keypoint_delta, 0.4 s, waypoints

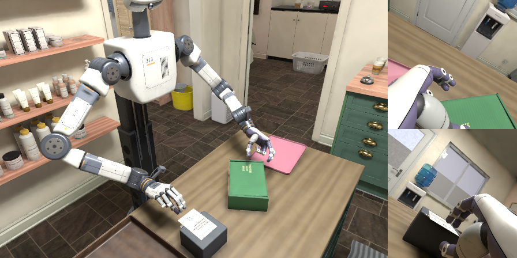R -80 741 705, 60 59 -54, 41 -81 -42, 32, tips 15 23 124, 24 70 125, 6 70 126, -10 40 66, -22 39 60. L 254 702 956, -24 50 -83, -97 -16 18, 71, tips 15 -3 124, 24 -90 126, 6 -89 125, -10 -40 66, -21 -39 60. Base. Camera 820, -2 50 86, 100 4 0

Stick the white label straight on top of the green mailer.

R526503476507487492494514507t500508501i500490501m500491500r500500500l501500500 L500501500537504493464493507t500481500i499521500m500522500r500500500l499500500 B500499500
